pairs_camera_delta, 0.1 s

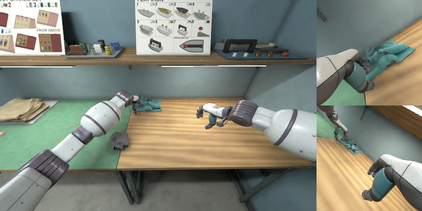R 271 92 713, -7 64 77, -33 -74 58, 60, tips 22 18 153, 30 98 155, 6 99 155. L -174 31 935, 0 70 71, 0 71 -70, 36, tips 21 -30 153, 30 -86 154, 6 -86 154. Base. Head 0 37. Camera 1402, 0 -80 -60

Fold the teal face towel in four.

R: position x=+0 y=+0 z=+0 thumb thumb_x=+0 thumb_y=+0 thumb_z=+0 index index_x=+0 index_y=+0 index_z=+0 middle middle_x=+0 middle_y=-1 middle_z=+0 | L: position x=+0 y=+9 z=+5 rotation rx=+0.0 ry=+0.0 rz=+0.0 grip=+1 thumb thumb_x=+0 thumb_y=+0 thumb_z=+0 index index_x=+0 index_y=+0 index_z=+0 middle middle_x=+0 middle_y=+0 middle_z=+0 | base forward=+0 left=+0 turn_left=+0.0
